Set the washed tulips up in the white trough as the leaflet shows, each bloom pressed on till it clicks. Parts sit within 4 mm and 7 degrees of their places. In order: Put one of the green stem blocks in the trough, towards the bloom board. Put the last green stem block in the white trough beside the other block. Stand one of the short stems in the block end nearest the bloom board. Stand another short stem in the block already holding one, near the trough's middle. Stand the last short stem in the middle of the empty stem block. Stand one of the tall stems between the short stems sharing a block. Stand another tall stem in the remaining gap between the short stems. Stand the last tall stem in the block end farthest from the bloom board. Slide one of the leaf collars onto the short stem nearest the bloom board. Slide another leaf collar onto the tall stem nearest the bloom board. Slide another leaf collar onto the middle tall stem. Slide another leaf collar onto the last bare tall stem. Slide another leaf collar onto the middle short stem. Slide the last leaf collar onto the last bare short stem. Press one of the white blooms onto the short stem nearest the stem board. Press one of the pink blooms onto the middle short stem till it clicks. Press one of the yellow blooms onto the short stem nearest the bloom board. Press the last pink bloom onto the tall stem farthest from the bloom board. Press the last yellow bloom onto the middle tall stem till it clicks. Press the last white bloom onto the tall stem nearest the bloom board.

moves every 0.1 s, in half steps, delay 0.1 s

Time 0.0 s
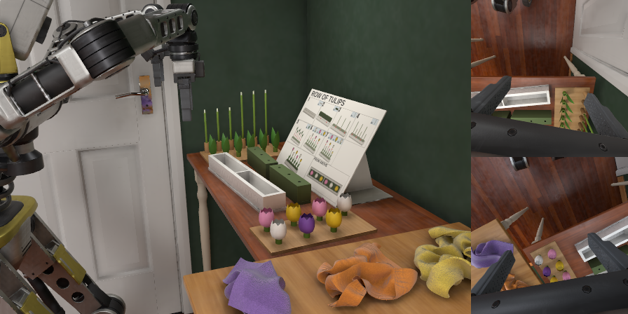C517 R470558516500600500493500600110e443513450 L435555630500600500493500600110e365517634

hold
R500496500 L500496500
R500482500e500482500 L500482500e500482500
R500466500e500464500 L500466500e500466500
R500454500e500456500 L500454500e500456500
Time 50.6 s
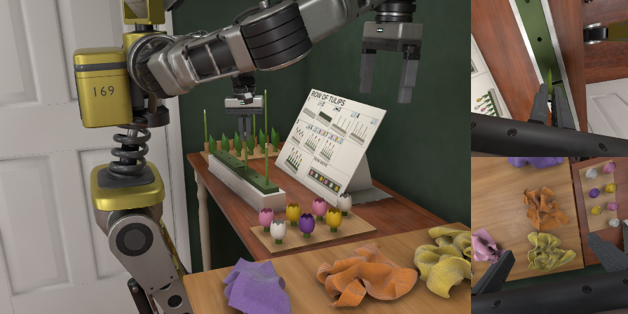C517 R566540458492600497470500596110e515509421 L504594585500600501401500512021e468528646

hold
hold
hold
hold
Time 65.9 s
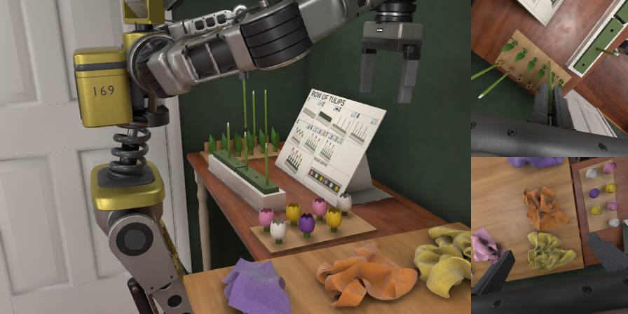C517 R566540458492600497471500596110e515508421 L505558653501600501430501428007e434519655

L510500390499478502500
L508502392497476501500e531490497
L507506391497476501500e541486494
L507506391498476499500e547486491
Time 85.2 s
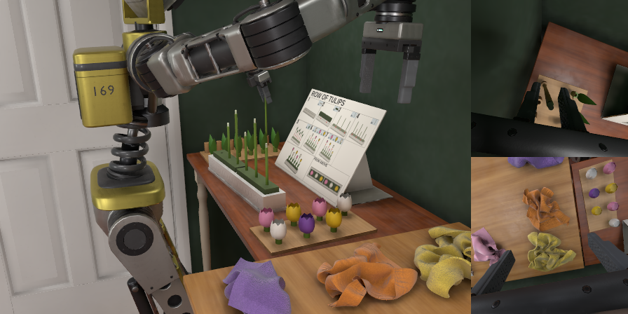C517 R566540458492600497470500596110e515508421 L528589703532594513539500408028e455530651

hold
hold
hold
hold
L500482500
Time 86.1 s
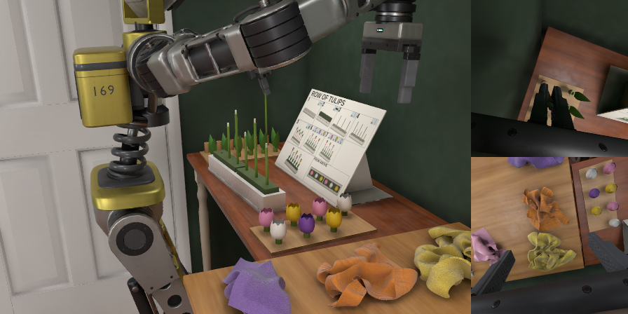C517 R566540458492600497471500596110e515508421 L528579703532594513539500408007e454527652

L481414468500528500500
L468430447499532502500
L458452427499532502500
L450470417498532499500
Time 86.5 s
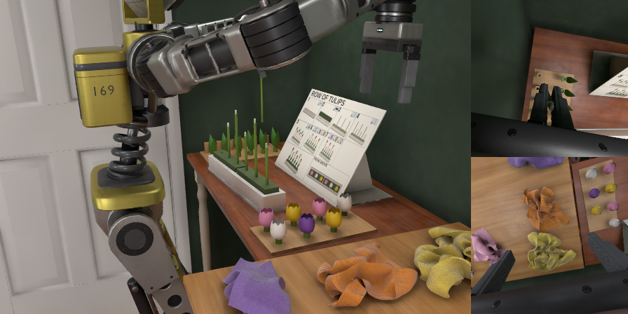C517 R566540458492600497471500596110e515508421 L523562694533594507520500402007e446521653

L446480412497534501500
L447490411497534501500
L447496411499534502500
L446502410499534502500
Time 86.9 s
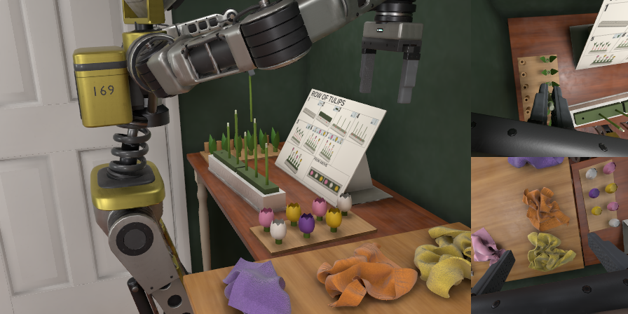C517 R566540458492600497471500596110e515508421 L512558675534594499495501400007e428522655

L446506410497532501500
L446512410497532501500
L446516410497534501500
Re498500499 L444520411497534501500e448516484
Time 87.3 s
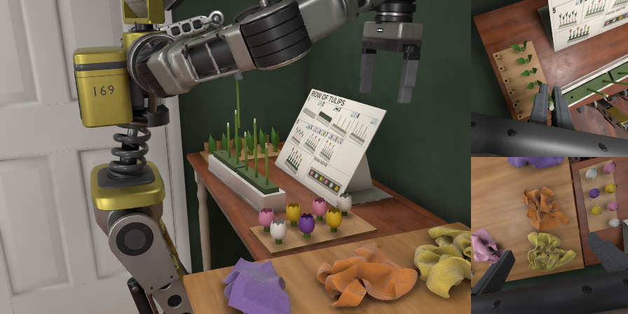C517 R566540458492600497470500596110e515508421 L500559656533594490470501405007e414524652

L448526413499532502500
L452532418499532502500
L455538428497530501500
L469536450497522501500
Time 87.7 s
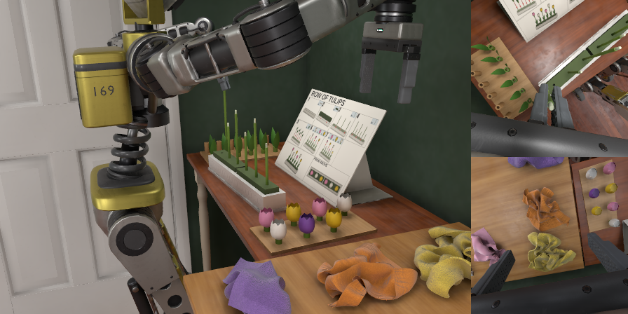C517 R566540458492600497471500596110e514508421 L488565637529594483448500415007e403527649

L483530472499514502500
L493518488
L497506498500502500500
hold
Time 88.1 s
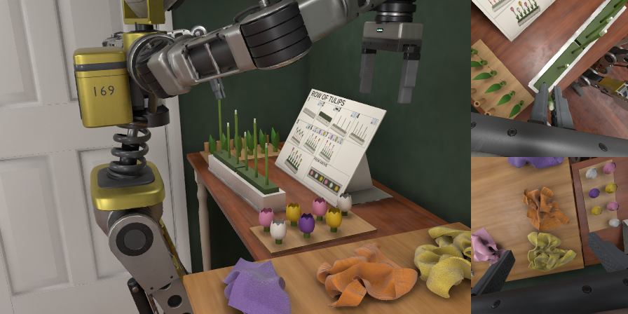C517 R566540458492600497470500596110e514508421 L485570632527594480440500420007e399528647

hold
hold
L503502499
L503506499
L502510501
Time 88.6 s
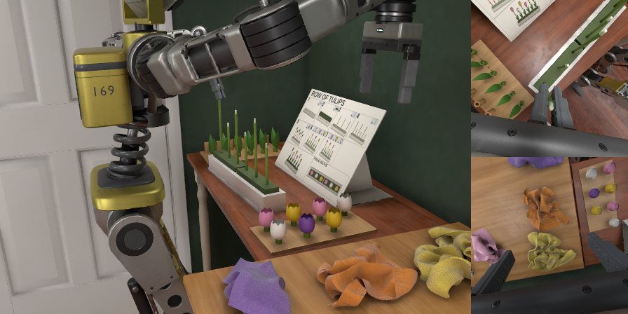C517 R566540458492600497470500596110e514508421 L485571632527594480440500420007e399528647

L500512500
L500512500
L500512500
L500510500
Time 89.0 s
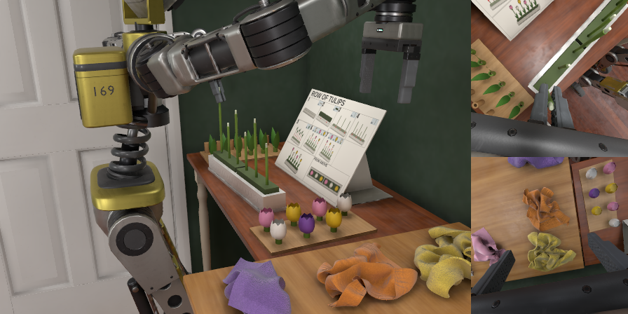C517 R566540458492600497470500596110e514508421 L485573632527594480440500420007e399528647

L500510500
L500508500
hold
hold
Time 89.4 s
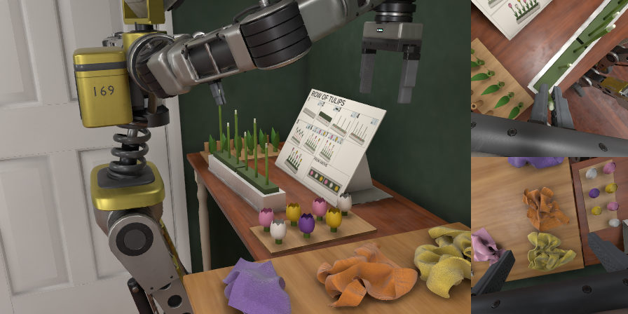C517 R566540458492600497471500596110e514508421 L485575632527594479440500420007e399527646

L500512500
L500526500
L500536500
L500540500e501506498
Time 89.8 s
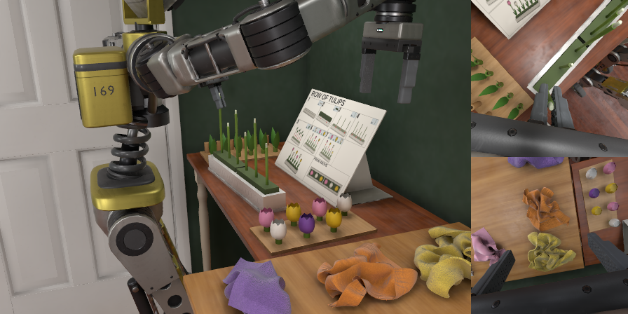C517 R566540458492600497471500596110e514508421 L485579632527594480440500420007e398527646

L500536500
L500526500
L500516500
L500504500500500500517
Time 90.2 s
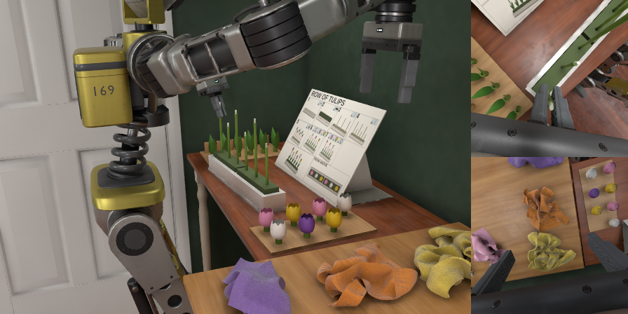C517 R566540458492600497470500596110e514508421 L485586632527594479440500420007e399528646

hold
hold
hold
hold
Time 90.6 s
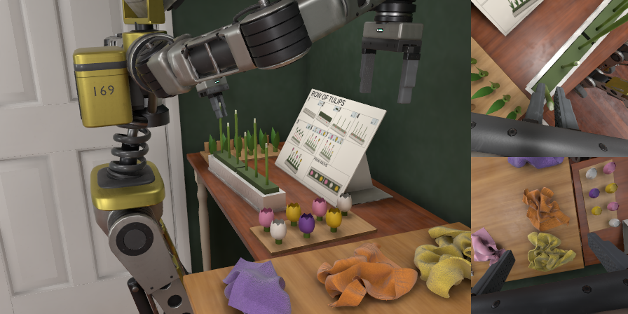C517 R566540458492600497470500596110e514508421 L485586632527594479440500420024e399528647

hold
hold
hold
L500480500
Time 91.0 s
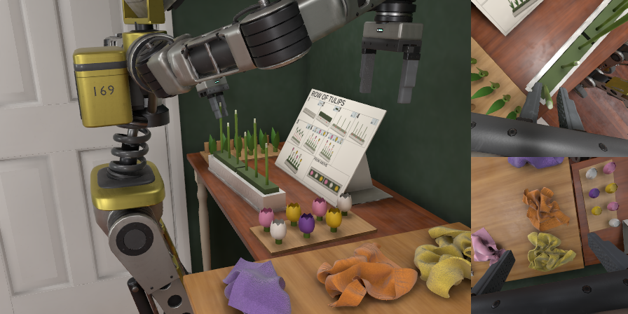C517 R566540458492600497471500596110e514508421 L485586632527594479440500420024e399528647

L500458500
L500438500
L503428502500502500500
L518444512500508500500
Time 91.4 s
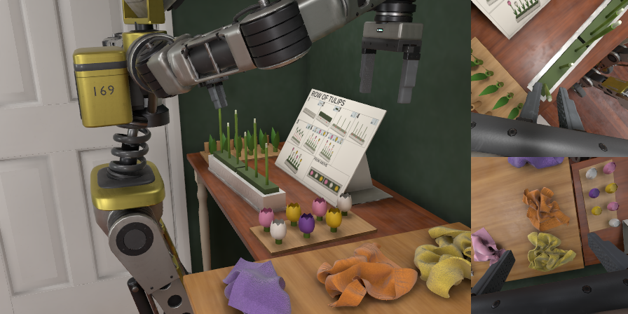C517 R566540458492600497471500596110e514508421 L485576632527594480440500420024e398528646

L537474528502516501515
L553510546503522502500
L563538560503526502500
L560554568503528502500
